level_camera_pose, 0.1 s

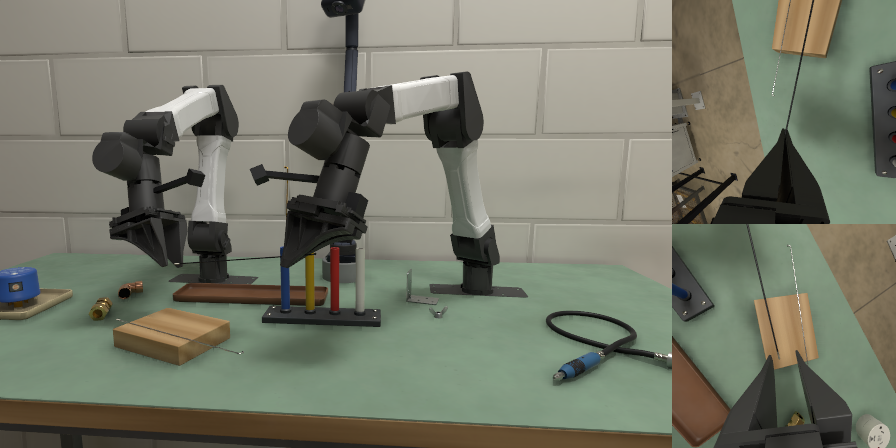R -271 182 738, 18 91 -38, -44 -27 -86, 30. L -72 160 650, -29 90 -31, 43 42 80, 1. Camera 306, 0 16 99, 100 0 0
R432546435518591462456473414030 L482540412471590469543542580001

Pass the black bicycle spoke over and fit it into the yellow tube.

R428543436518590461455473415030 L483538411468589466546546576000
